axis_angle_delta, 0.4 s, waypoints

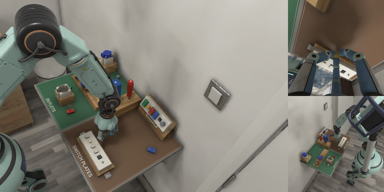R 402 -57 864, -5 2 -100, 16 -99 -3, 11, tips 0 -12 145, 13 8 146, -11 7 146. Base. Camera 164 -578 1776, 42 53 -74, 86 -49 14

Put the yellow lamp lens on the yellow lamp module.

position: -5.2 0.2 1.0; rotation: 0.00 0.01 1.00 26.8; gripper: 2.4; thumb: 0.0 2.5 -1.7; index: -3.3 -1.9 -2.8; middle: 3.2 -1.9 -2.9
base: 0.1 0.0 0.0
